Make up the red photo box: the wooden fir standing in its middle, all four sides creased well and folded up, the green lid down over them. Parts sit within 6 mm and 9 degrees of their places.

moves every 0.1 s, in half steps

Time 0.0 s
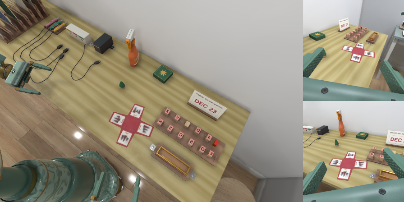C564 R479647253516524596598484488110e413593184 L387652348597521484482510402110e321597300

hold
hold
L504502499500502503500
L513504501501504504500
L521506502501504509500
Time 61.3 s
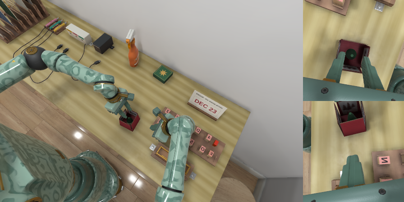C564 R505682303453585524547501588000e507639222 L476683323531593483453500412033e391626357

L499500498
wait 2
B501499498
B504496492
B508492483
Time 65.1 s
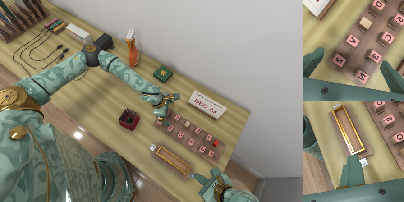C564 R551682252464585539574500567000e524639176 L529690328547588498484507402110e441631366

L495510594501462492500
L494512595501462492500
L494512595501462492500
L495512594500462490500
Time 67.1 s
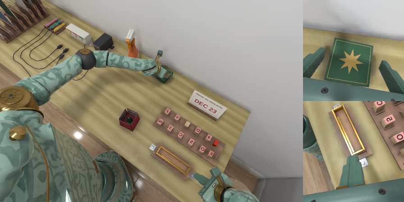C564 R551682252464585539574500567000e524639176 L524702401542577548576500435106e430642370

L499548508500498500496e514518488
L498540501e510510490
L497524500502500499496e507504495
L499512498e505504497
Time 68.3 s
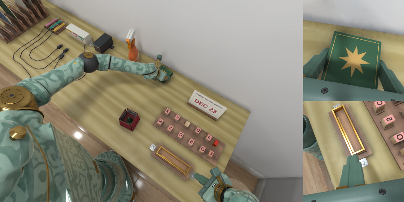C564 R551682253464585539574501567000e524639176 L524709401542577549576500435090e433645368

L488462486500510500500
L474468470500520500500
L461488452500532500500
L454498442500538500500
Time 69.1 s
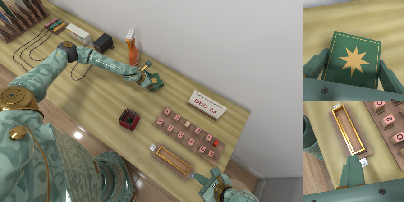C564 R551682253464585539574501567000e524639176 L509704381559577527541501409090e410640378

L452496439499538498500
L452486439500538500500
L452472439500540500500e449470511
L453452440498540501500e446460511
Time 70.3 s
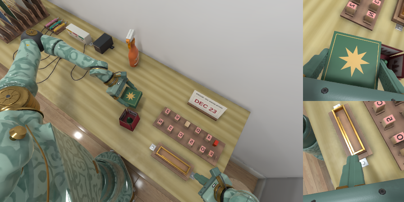C564 R551682253464585539574501567000e524639176 L478686344559577475461500408090e380627381

L469502463500522500500
L483500480498512501500
hold
hold
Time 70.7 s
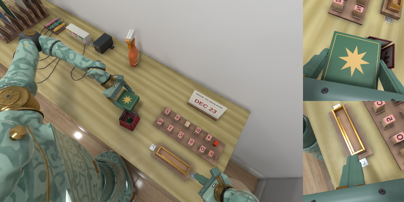C564 R551682253464585539574501567000e524639176 L475687340557577470454500411090e378627381

hold
L501500480
L503500456
L506502432
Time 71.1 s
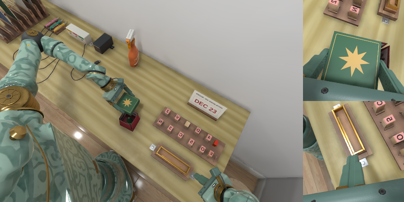C564 R551682253464585539574501567000e524639176 L476687334557577470454500411090e380627381

L505502421
L503508432e547512504
L501514456
L499518478
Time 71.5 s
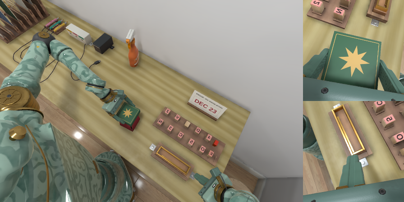C564 R551682252464585539574500567000e524639176 L477689322557577470454500411090e389630382

L500518493
L500510500
hold
hold
hold
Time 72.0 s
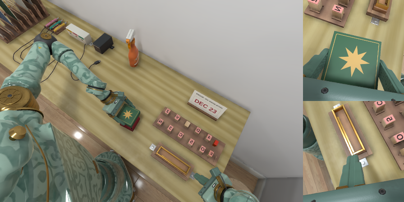C564 R551682253464585539574500567000e524639176 L477691322557577470454500411090e390632382

L500512500
L500522500500498500500
L500526500
L500524500
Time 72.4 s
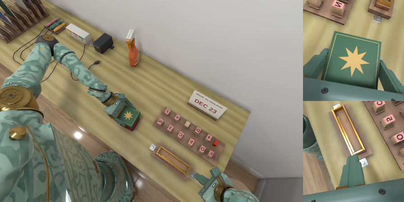C564 R551682253464585539574501567000e524639176 L477696322557577470454500411090e390633381

L500514500
L497506500
hold
hold
hold
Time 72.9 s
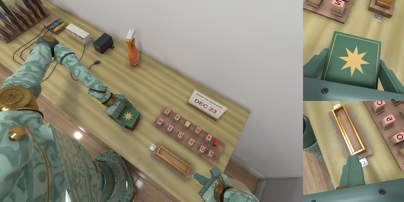C564 R551682252464585539574500567000e524639176 L477697322557577471454500411090e391634381

L500500500500500500514
L500498500
hold
L498494501
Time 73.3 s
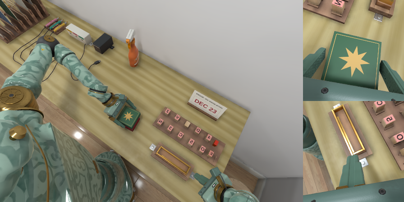C564 R551682253464585539574501567000e524639176 L477697322557577471455500411104e391634381

L498478501
L494458502
L478444511
L459440519
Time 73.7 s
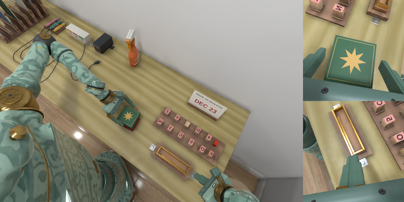C564 R551682253464585539574501567000e524639176 L475689323557577471455500411104e387631381

L456448521
L468466517
L484484512
hold
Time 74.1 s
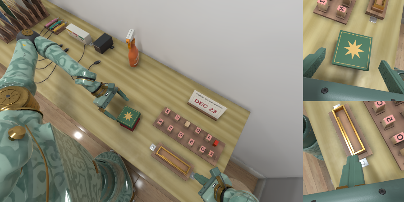C564 R551682253464585539574500567000e524639176 L468682327557577471455500411104e376626380

hold
hold
hold
hold
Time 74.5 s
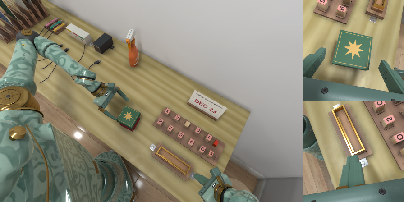C564 R551682253464585539574501567000e524639176 L468682327557577471455500411104e376626380

hold
hold
hold
hold
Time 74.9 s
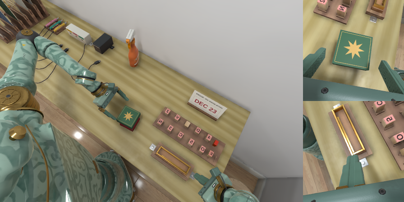C564 R551682253464585539574500567000e524639176 L468682327557577471455500411104e376626380

done
